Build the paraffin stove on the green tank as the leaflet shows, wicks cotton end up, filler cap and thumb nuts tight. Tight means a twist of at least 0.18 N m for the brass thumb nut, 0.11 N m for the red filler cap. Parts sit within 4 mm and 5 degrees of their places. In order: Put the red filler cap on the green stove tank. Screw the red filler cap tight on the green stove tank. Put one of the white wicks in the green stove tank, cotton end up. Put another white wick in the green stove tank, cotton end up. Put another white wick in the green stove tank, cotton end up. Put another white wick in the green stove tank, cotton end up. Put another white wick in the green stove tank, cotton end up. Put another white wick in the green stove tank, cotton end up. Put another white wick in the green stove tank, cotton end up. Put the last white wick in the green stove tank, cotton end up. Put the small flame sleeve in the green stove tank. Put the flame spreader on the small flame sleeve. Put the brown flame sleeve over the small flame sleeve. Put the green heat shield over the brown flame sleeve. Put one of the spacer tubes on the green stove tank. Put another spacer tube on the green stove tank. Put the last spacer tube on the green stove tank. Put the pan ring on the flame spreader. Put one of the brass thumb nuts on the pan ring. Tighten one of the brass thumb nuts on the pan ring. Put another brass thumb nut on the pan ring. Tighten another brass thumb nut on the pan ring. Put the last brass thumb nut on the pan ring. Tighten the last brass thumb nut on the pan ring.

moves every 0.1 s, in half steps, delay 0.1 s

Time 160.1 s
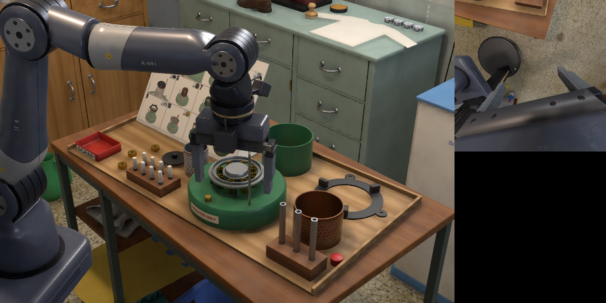C530 R499646474500600500594500467110e420583502

hold
B501495500
B503483500
R503500501 B505468500
R506502500 B507456500
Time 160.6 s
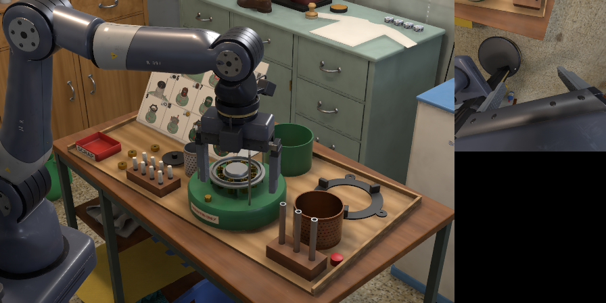C530 R503646474500600500594500467110e423583501

B508449500
B508449500
B507454500
B505464500
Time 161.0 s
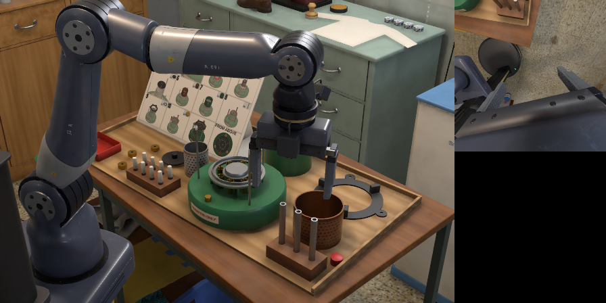C530 R526646470499600500594501467110e444583498

B503480500
hold
hold
hold
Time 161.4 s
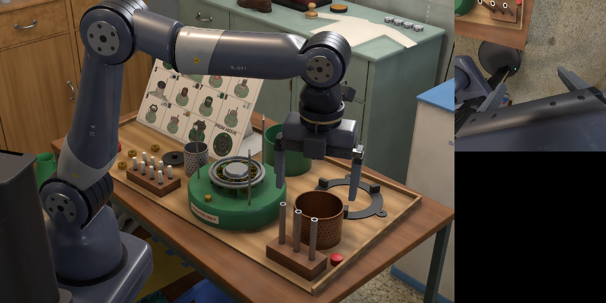C530 R533646468500600500594500467110e453583496

hold
hold
hold
R504510511500504500500
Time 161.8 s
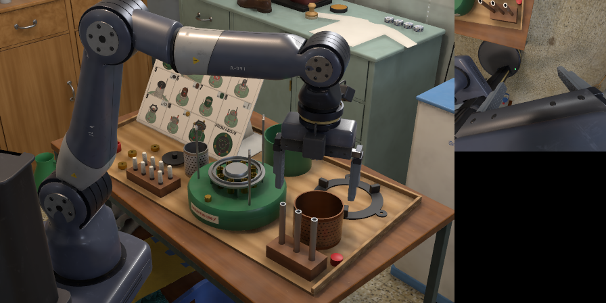C530 R533646468499600500594500467110e453583496

R510520524500510500491
R520526550500522500500
R530530574500534500488
R539534588500546500500
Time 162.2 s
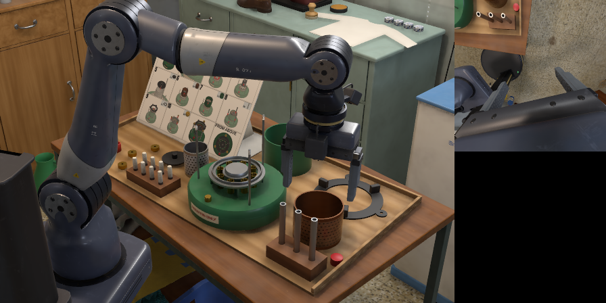C530 R538652479499600500588500452094e456584498

R539534590500552500492
R539540588500558500500
R538546587502562499493
R537552585501566497500
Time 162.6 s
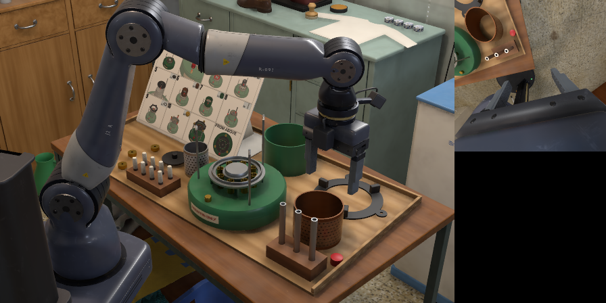C530 R546660496499600499564500423081e462586502

R534558580499568498493
R532568574502570499500
R530574568502572499496
R524580557502570499500
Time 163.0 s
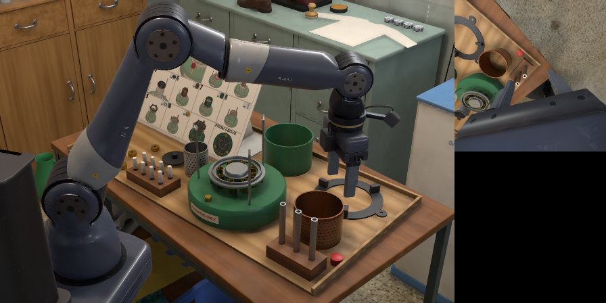C530 R554676515499600500510500400068e474593510

R520586550502568499500
R517594539500566500500
R511598528499562498500
R508602518501558497500
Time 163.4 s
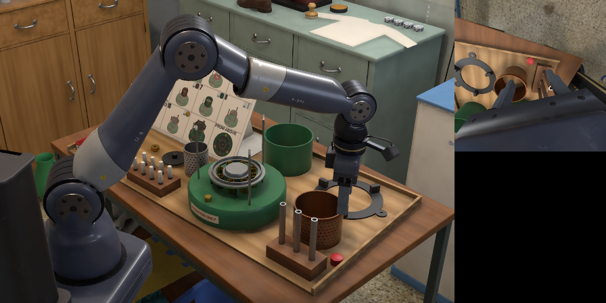C530 R558694523499600499466499406068e481599513

R504598511502550499500
R502590506500540500500
R501574502499528498500
R498550501501518497500
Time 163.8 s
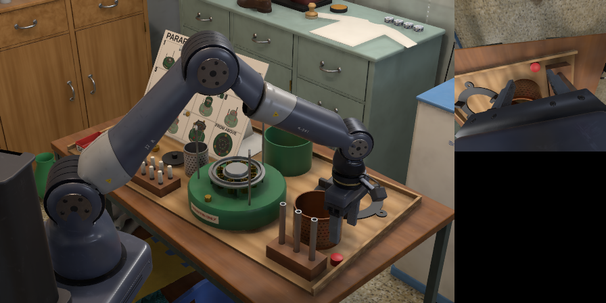C530 R559716525500600500434500425068e491609516

R498530501502510499500
R497512499500504500500
hold
hold
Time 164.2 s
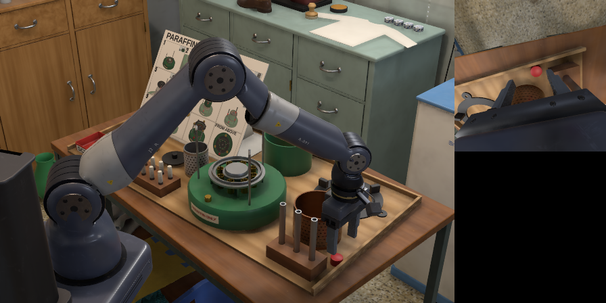C530 R559721525500600500431500428068e493611516

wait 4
R498496501
hold
hold
hold
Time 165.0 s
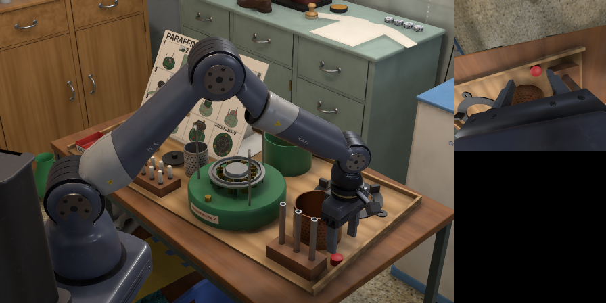C530 R559720526500600500431500428068e492610516

R500502500
R501504504
R501508504
R501510502
R500510500
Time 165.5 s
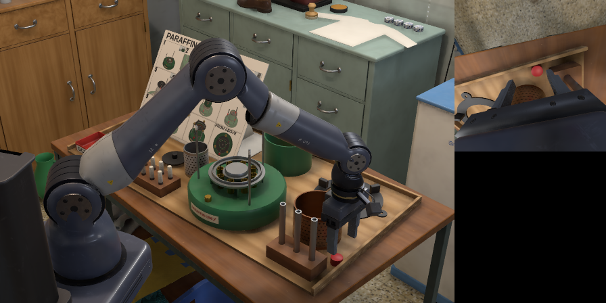C530 R559722526500600500431500428068e493612517

R498508501
R498508501
R498510501
R500512500
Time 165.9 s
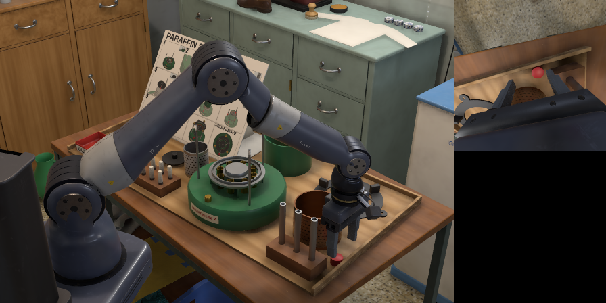C530 R560724526500600500431500428068e494613517

R498510501
R498510501
R497510499
R499510498
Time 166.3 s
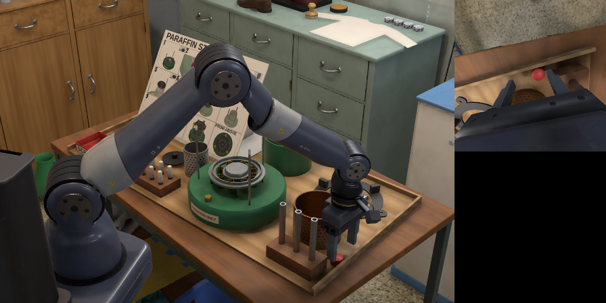C530 R560727526500600500431500428068e495614517

R500508500
R498510501
R498508501
hold
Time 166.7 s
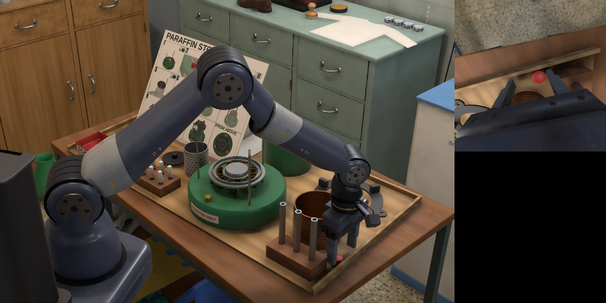C530 R560729526500600500431500428068e496615517

hold
R497500499500500500460
R497500499500500500460
R498498501500500500460
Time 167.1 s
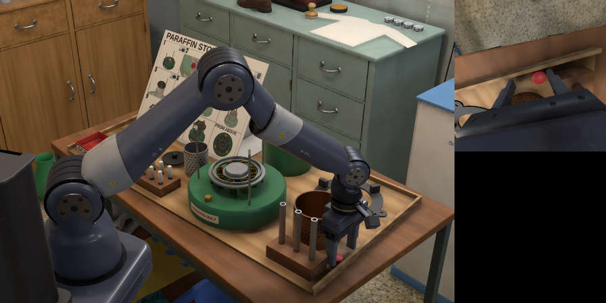C530 R560730526500600500431500428063e496615517

R498498501500500500460
R500498500500500500460
R500498500500500500464
hold
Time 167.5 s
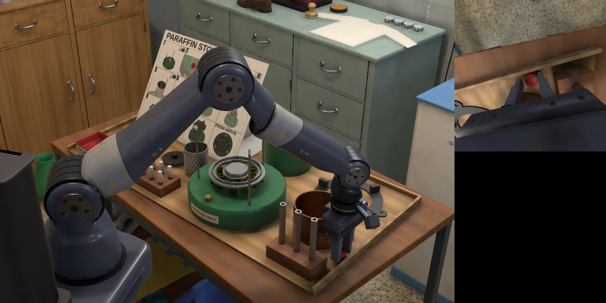C530 R560730526500600500431500428027e496616517

hold
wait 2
R497482499
R497462499
R498440501
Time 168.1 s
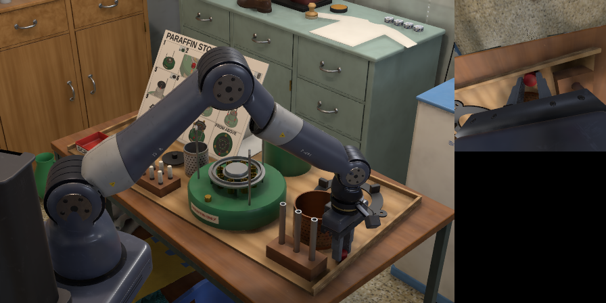C530 R560728526500600500431500428026e496615517

R496424501500496500500
R490412501500474500500
R480404502500450500500
R460408506498430501500
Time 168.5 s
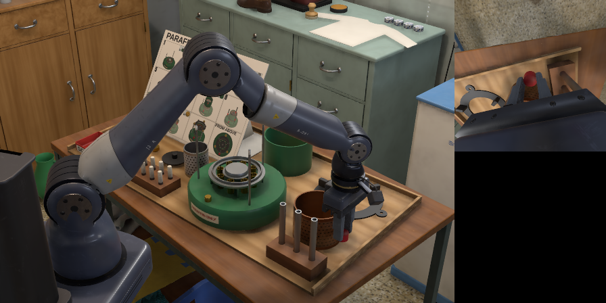C530 R559712526500600500437500422026e489607516

R442412510498416501500
R431426515500410500500
R426442519501406502500
R423454522499406503500
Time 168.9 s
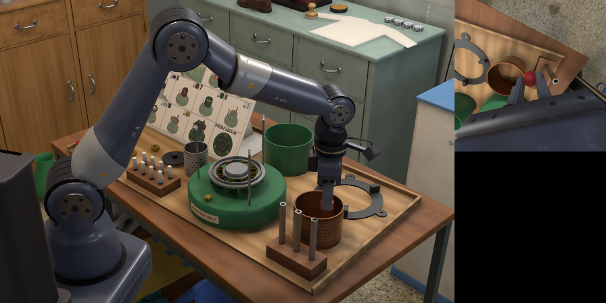C530 R546692529501600500502500400026e470591516

R424464526498406501500
R425472528500404500500
R427480529501406502500
R428486531501406502500
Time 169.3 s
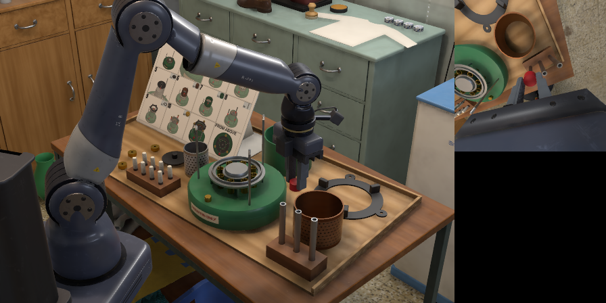C530 R531685534501600500561499421026e459586516

R427490534500406500500
R428494538500406500500
R429498539500406500500
R427504542501406502500
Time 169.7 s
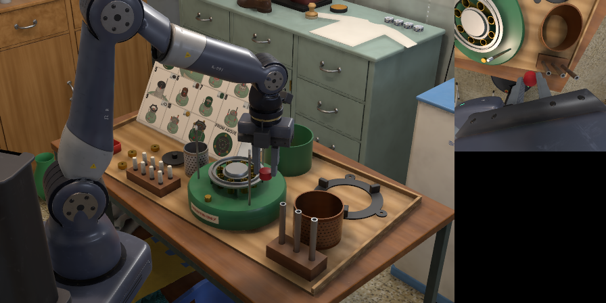C530 R516683542501600500598499480026e447581516

R428508544501406502500
R429516546500408500500
R428524550500408500500
R429538554501412502500
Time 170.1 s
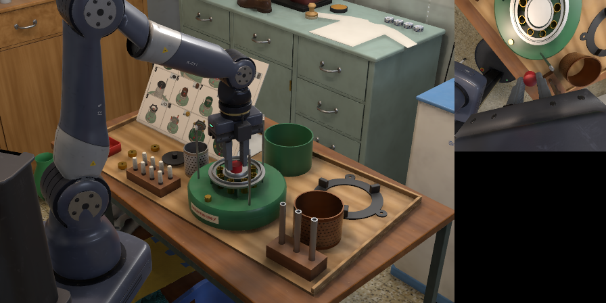C530 R498686553501600499582500557026e438579516

R435548552501418502500
R452554540500434500500
R471554528502452499500
R486544517503468501500
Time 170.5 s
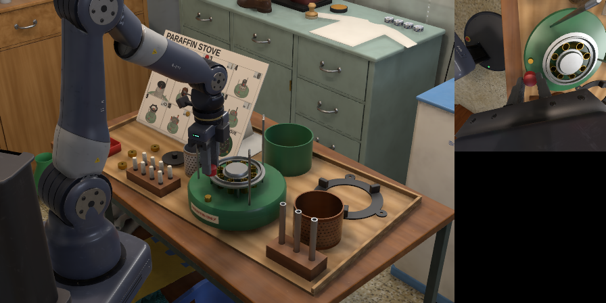C530 R486695562500600499542501591026e439580521

R495528506501484502500
R500514500500494500500
hold
hold
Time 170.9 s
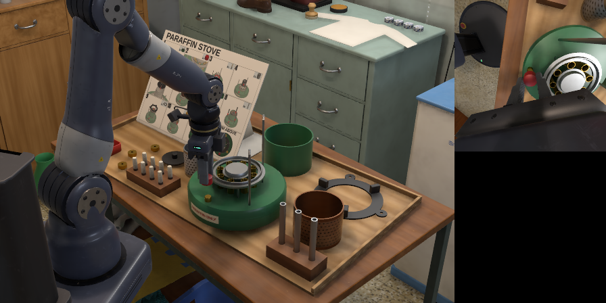C530 R484702565500600500527500596026e443582525

R499500498500500500500
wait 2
R500498500
hold
R500506500
R499518498
R501528497
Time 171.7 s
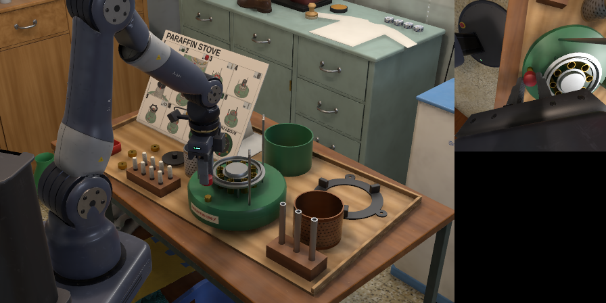C530 R484703565500600500527500596026e444582526

R501534497
R501532497
R501526497
R502520499
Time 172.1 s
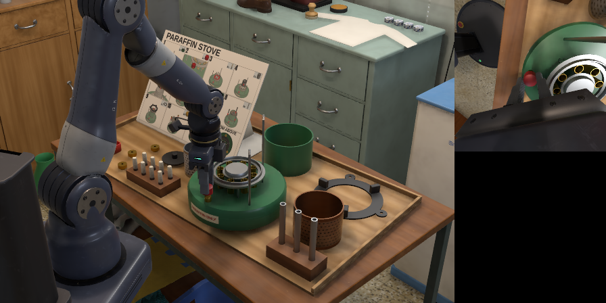C530 R484710564500600500527500596026e448584530

R500516500
R500512500
hold
hold
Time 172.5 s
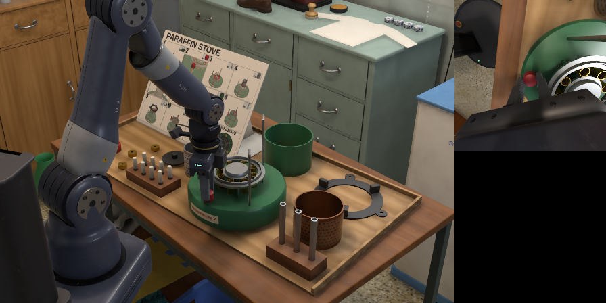C530 R485713564500600500527500596026e449585531

R500500500500528500506
R500500500500560500500
R500500500500586500500
R500500500500606500500
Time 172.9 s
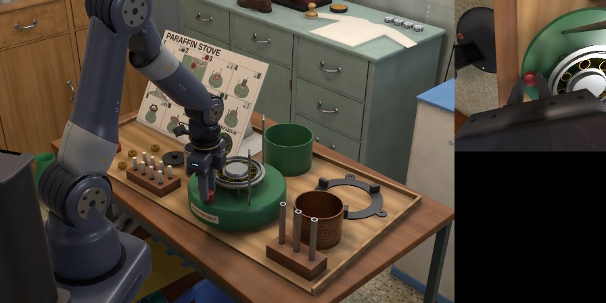C530 R485713564500600500547500588027e449585531

R500500500500614500500
R500500500500616500500
R500500500500614500500
R500500500500616500500
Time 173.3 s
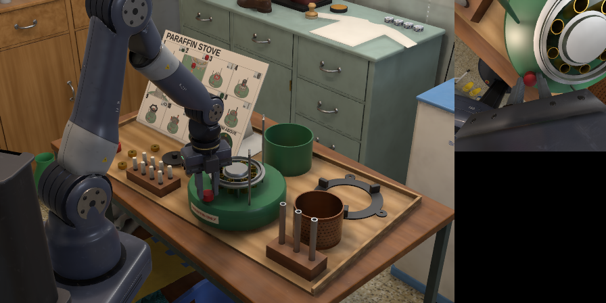C530 R485713564500600500597500524027e449585531

R500500500500616500500
R500500500500614500500
R500500500500616500500
R499500498500614500500
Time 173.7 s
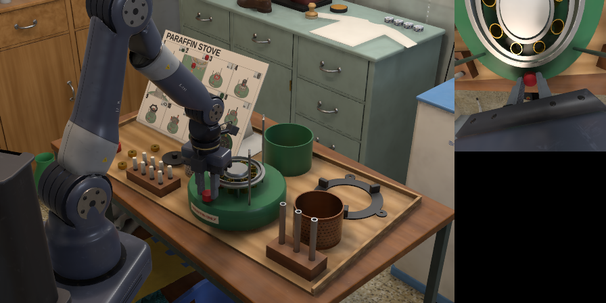C530 R485713564500600499580500441027e449585531

R499500498502616499500
R499500498500614500500
R499500498500614500500
R499500498500612500500
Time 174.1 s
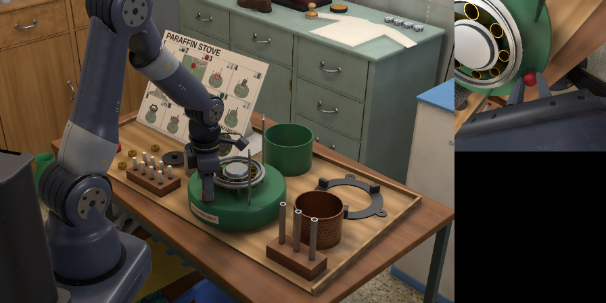C530 R485713564500600500506500400027e449585531

R499500498500596500500
R499500498500566500515
R499500498500512500506
R500500500500458500500
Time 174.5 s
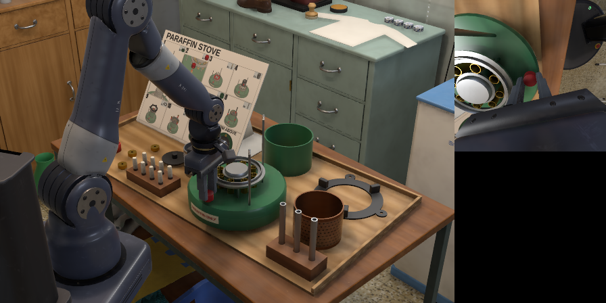C530 R485713564500600500441500419028e449585531

R500498500500418500500
R500498500500396500500
R500500500500386500500
R500500500500386500500
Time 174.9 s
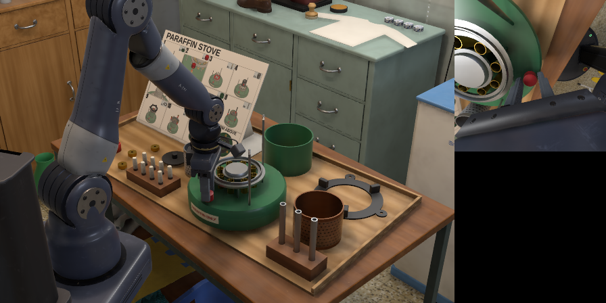C530 R485713564500600500490500401033e449585531

R500500500500388500500
R499500498500388500500
R499500498500388500500
R500498500500386500500
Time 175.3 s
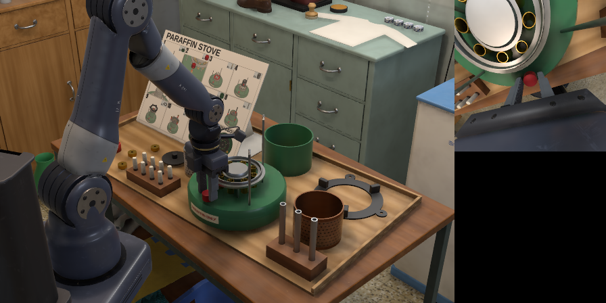C530 R485713564500600500576500435033e449585531

R500498500500386500500
R500500500500386500500
R499500498500386500500
R500500500500388500500
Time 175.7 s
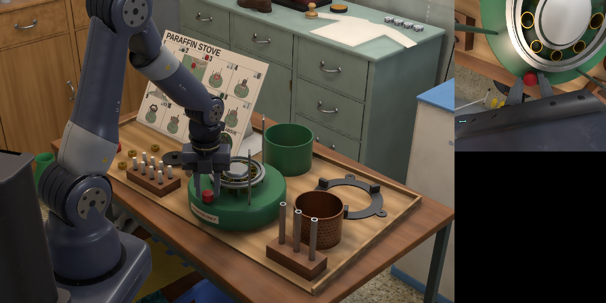C530 R485713564500600500599500516033e450585531

R500500500499408498500
R500500500499434498491
R499498498500488500500
R499498498500544500500
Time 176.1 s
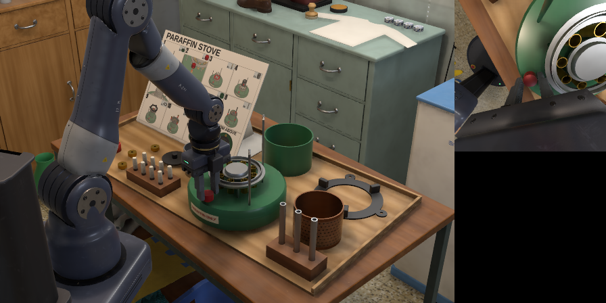C530 R485713564500600499574500567028e449585531

R499498498500584500500
R499498498500604500495
R499498498500610500500
R499498498500612500500
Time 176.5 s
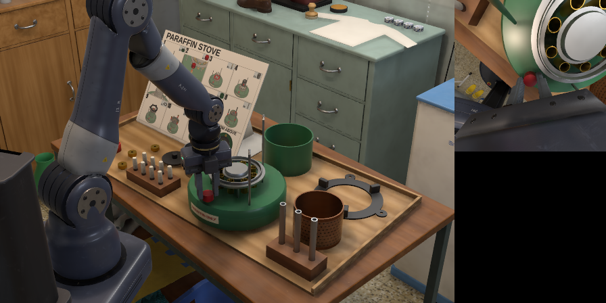C530 R485713564500600499598500520027e449585531

R499498498500612500500
R499498498502614499500
R499498498502614499500
R499498498501612502500
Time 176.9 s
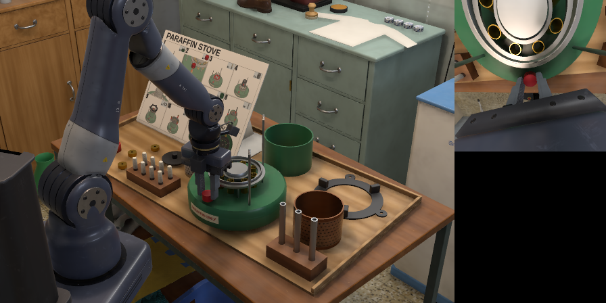C530 R485714564501600500572499431027e449585531

R499498498501614502500
R499498498500614500500
R499498498500612500500
R500498500502610499500
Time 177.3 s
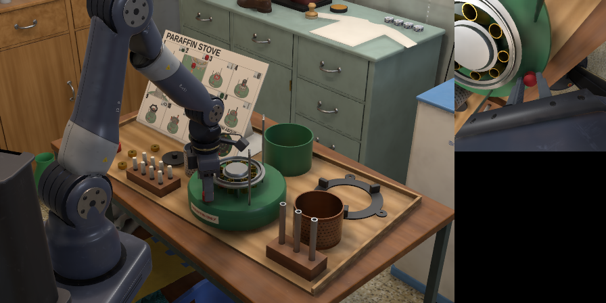C530 R485714564500600499505499400027e450585531

R500498500500594500500
R500498500500568500514
R500498500502512499506
R500498500500456500500
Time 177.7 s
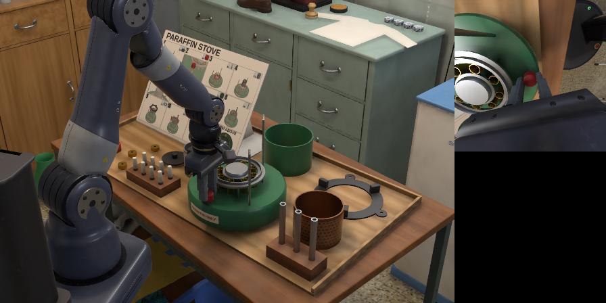C530 R485714564500600499441499420028e450585532

R499500498500418500500
R499500498500396500500
R499500498500388500500
R500500500500388500500
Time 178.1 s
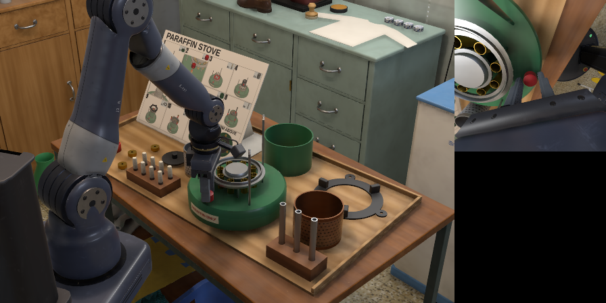C530 R485714564500600500501500400033e450585531

R500500500500388500500
R500500500500388500500
R499500498500388500500
R499498498500388500500
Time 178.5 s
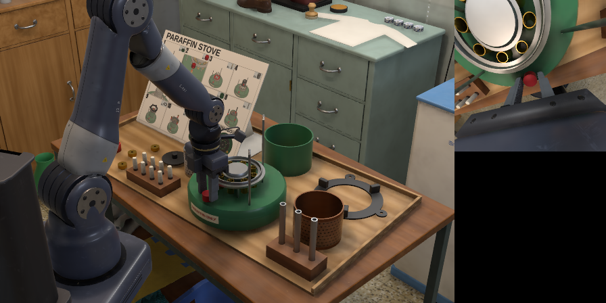C530 R485714564500600500576500435033e450585531

R500498500500386500500
R500500500500388500500
R500500500499388498500
R499500498499392498500
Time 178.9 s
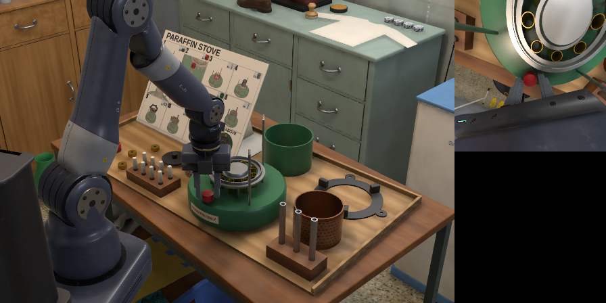C530 R485714564500600500600500505033e450585531

R499498498500408500500
R500498500500428500500
R500500500500458500500
hold
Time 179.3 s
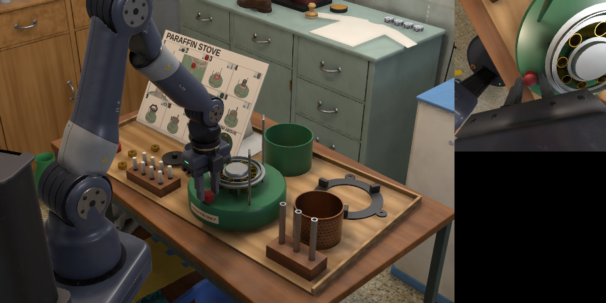C530 R485713564500600500570500571033e450585531

hold
hold
hold
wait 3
R502500499500528500491
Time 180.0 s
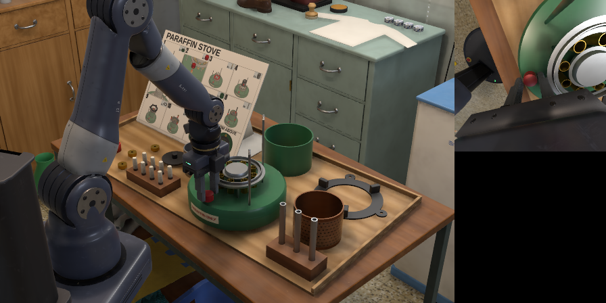C530 R485714564500600500569500573033e450585531

R502500499500560500500
R499500498500586500500
R500500500500604500494
R500500500500610500500
